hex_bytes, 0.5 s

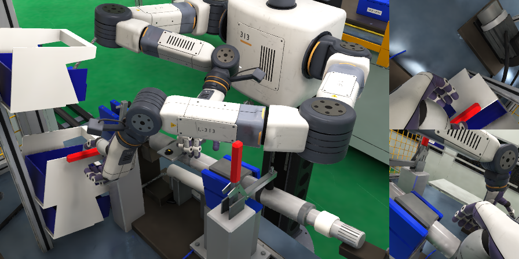R 20 612 732, -2 88 -47, -57 -39 -72, 73, tips 15 3 125, 21 91 126, 4 91 125, -12 91 122, -28 93 108. L -237 600 685, -72 39 57, -5 -86 51, 39, tips 15 -20 125, 21 -74 125, 4 -74 125, -12 -75 122, -27 -77 109. Camera 882, -1 61 80, 100 1 0

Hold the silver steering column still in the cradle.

8088159218008008007CF8008A57FE80075080080073B7FF80174080180272D81080683A8C380080080095B800800800800800800800800800800800800800800800
